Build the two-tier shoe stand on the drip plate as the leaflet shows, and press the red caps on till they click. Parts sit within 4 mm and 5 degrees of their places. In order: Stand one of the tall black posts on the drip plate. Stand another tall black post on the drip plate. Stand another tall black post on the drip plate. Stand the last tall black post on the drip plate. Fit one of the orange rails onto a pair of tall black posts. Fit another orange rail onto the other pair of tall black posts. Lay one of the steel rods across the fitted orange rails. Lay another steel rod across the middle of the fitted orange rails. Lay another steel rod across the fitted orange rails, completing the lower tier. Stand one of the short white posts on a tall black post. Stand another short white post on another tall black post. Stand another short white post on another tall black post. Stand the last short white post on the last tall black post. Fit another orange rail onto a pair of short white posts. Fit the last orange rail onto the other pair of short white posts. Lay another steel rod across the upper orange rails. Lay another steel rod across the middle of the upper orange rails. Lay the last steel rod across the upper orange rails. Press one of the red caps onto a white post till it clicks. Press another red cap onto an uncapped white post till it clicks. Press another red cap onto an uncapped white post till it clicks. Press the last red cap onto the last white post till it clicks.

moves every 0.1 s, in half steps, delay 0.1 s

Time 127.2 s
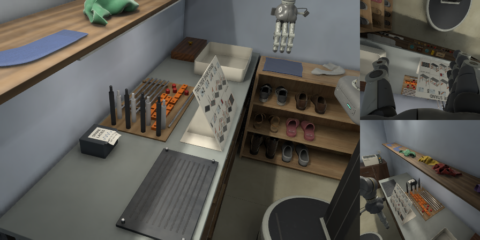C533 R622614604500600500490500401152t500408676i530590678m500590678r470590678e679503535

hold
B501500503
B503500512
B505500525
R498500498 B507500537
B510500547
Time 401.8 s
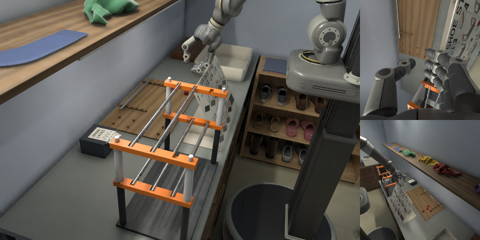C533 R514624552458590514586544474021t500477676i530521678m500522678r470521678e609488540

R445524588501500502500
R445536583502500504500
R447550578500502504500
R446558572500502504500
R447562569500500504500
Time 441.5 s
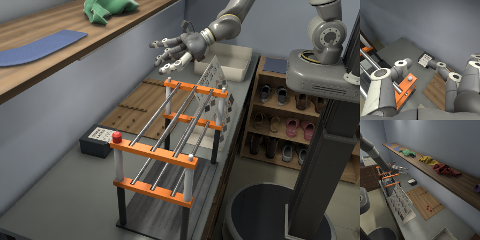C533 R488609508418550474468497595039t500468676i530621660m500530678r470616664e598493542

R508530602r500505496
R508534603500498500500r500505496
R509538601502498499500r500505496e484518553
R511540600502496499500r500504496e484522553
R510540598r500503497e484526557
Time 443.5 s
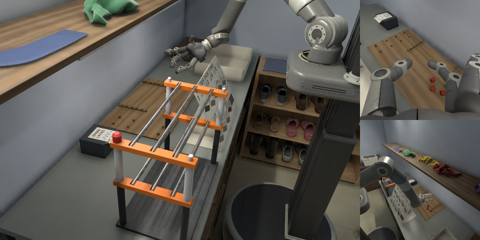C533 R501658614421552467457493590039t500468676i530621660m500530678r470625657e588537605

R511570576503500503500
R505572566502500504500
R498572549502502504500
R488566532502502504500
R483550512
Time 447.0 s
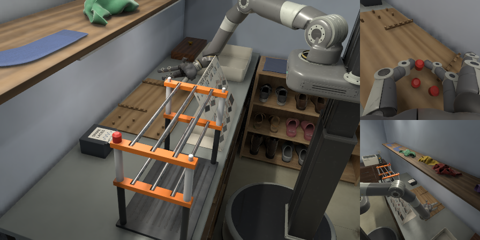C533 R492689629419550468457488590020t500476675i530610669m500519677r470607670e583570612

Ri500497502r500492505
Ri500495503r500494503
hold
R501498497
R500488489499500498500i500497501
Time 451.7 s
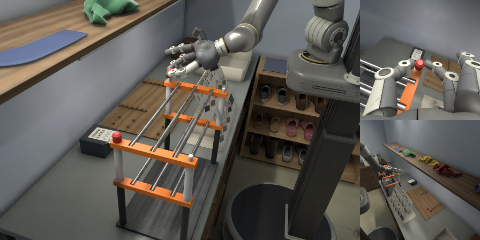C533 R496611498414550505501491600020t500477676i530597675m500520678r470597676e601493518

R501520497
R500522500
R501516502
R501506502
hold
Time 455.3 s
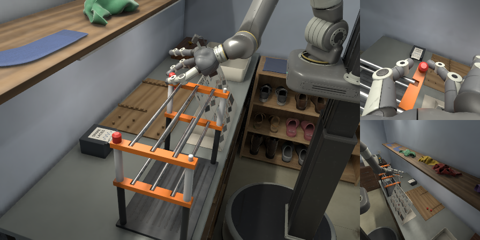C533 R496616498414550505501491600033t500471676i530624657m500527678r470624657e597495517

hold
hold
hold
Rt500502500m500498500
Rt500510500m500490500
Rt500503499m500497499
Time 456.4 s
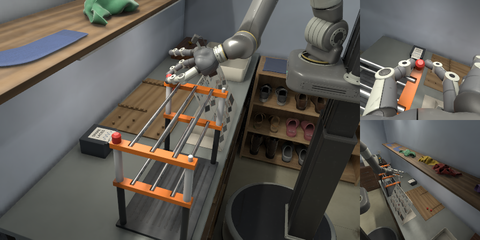C533 R496616498414550505501491600020t500477676i530625657m500521678r470624657e597495517

Rt500506498i500496504m500490496r500496504
Rt500510496i500493506m500483493r500493506
Rt500511496i500493506m500482493r500493506
Ri500492506r500492506
Ri500492506r500492506
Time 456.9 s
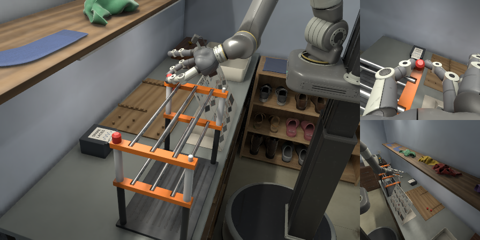C533 R496616498414550505501491600017t500478675i530617663m500519677r470617663e597495517

Ri500492506r500492506
Ri500492505r500492505
Ri500492505r500492505
R501494502i500493504r500493504
R501488502i500492504r500493504
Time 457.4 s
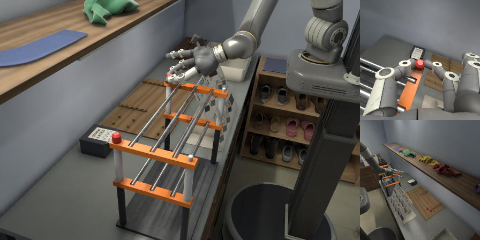C533 R496616498414550505501491600017t500478675i530605671m500519677r470605671e598494517

R502490499
R502494499i500494503r500495503
R500498500i500494503r500496502
hold
hold
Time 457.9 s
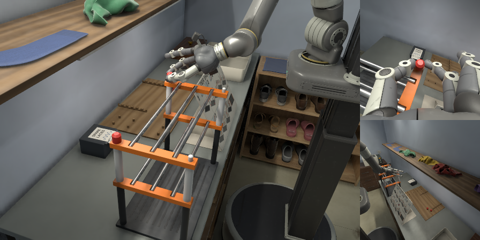C533 R496614498414550505501491600017t500478675i530596676m500519677r470598675e599494517

R500492500
R500484500r500499500
R500478500
R500480500
R500484500r500498501
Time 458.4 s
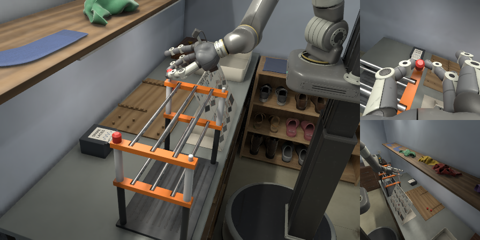C533 R496610498414550505501491600017t500478675i530595676m500519677r470596676e602492519

R500490500
R500494500
hold
hold
hold
R499506503497502497500
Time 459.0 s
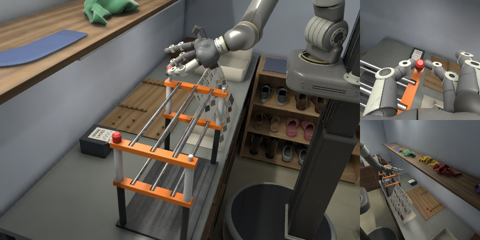C533 R496609498414550505501491600017t500478675i530595676m500519677r470595677e604491519

R497514503494504496500
R496514502
R500510500
R502512499
R500516500
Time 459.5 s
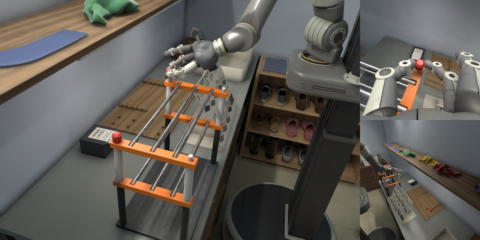C533 R496612498415552506503494600017t500478675i530595676m500519677r470595677e601492519

R498522501
R500524500
R502516499
hold
hold
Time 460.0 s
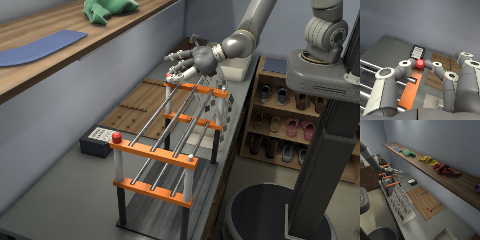C533 R496616498414551505503494600017t500478675i530595676m500519677r470595677e597494517

hold
Rt500508497m500488496
Rt500503499m500496499
Rt500499500m500501500
Rt500498500m500502500
Rt500496500m500503500
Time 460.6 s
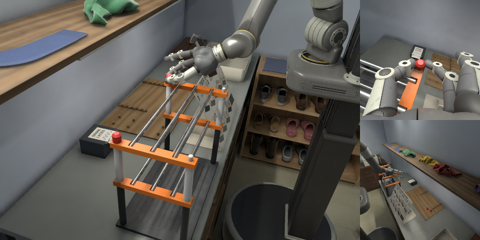C533 R496617498415552505503494600020t500477675i530595676m500521678r470595677e597495517

Rt500496500m500503500
Ri500502499r500502499
Rt500498500i500515492m500502500r500516491
R500498500t500498500i500517491r500519489
R501488502i500516490m500501500r500519488
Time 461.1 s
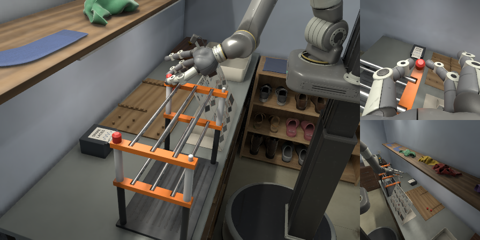C533 R496617498415552505503494600027t500473676i530606671m500524678r470606670e597495517

R501480502i500514490m500501500r500515489
R503476501i500512490r500512491
R502476499i500510492
R502476499i500506495r500505496
R500478500
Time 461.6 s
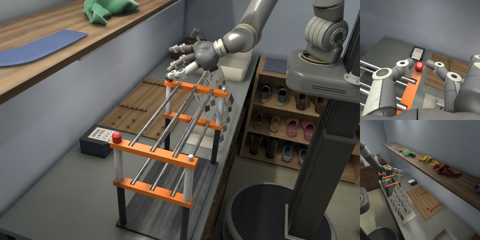C533 R496611498415552505503494600029t500472676i530623658m500525678r470624658e603492519

R501486502
hold
hold
hold
Rt500504500m500495500
hold
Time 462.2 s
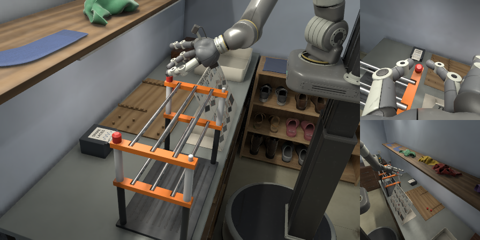C533 R496609498415552505503494600028t500473676i530624657m500525678r470625657e604491520

Rt500504500m500495500
Rt500504500m500495500
Rt500504500m500495500
R500500500t500504500m500495500
Rt500504500m500495500
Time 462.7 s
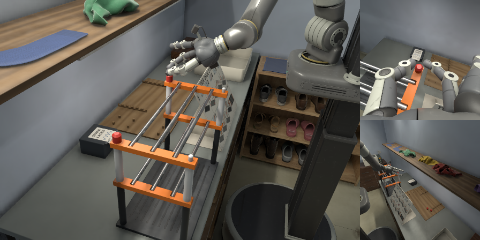C533 R496609498415552505503494600014t500479675i530624657m500517678r470625657e604491520

Rt500504500m500495500
Rt500504500m500495500
Rt500504500m500495500
Rt500504500m500495500
Rt500504500m500495500
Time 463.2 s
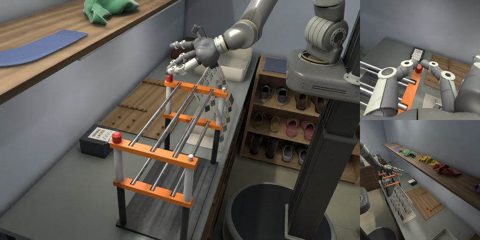C533 R496609498415552505503494600002t500484675i530624657m500510678r470625657e604491520

Rt500504501m500497500
Rt500504501
R500504500t500505500
R500512500t500504498m500492497r500499500
R500516500t500503498i500494505m500494497r500496503
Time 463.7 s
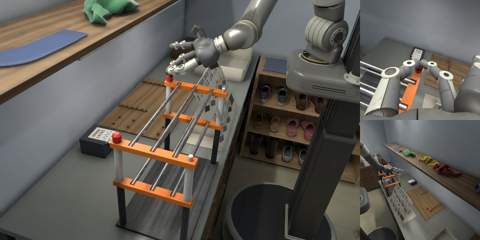C533 R496610498415552505503494600000t500488676i530624657m500508679r470624657e603491519

R500518500i500493506r500493506
R501518502i500493506r500494505
R503522501t500517492i500494505m500474486r500494505
R501526502t500530483i500494504m500455469r500493505
Rt500538475i500493505m500446455r500492506
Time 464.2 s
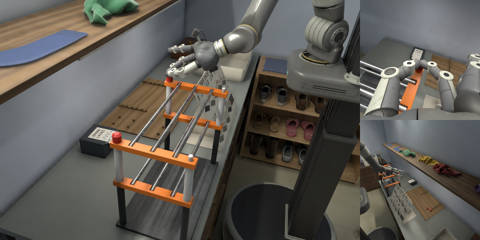C533 R496612498414550505503494600000t500490675i530615665m500507677r470616664e600493518

R503510501i500492505r500492505
R503488501t500536476i500492505r500492505
R500478500i500492505r500492505
Rt500533478i500492505m500449459r500492505
R501494502t500534478i500492504r500492505
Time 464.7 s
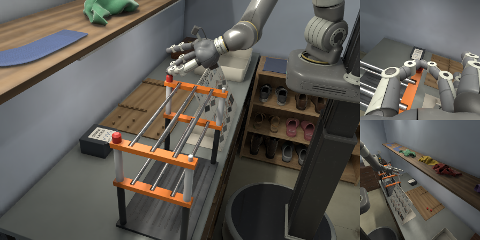C533 R496609498415552505503494600000t500491674i530604672m500506677r470603672e604491520

Rt500535477m500447456r500494503
hold
Rt500531480i500502499m500452462r500501499
Rt500512492i500513493m500475484r500513492
Rt500488500i500520488m500508498r500519489
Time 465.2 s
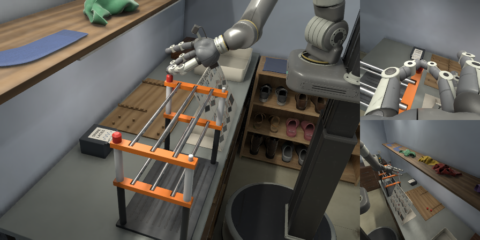C533 R496609498415552505503494600000t500490674i530601673m500506677r470601674e604491520

Rt500479501i500520486m500522501r500520487
Ri500514490r500515489
Rt500486502i500509492r500507494
Rt500494501r500505496
Rr500503497
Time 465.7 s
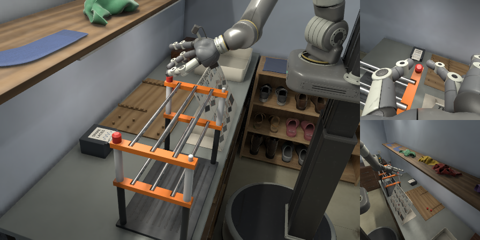C533 R496609498415552505503494600033t500471676i530623658m500527678r470622659e604491520

R500506500
R500520500m500499500r500502498
R500530500t500501500r500504496
R500532500
R500524500
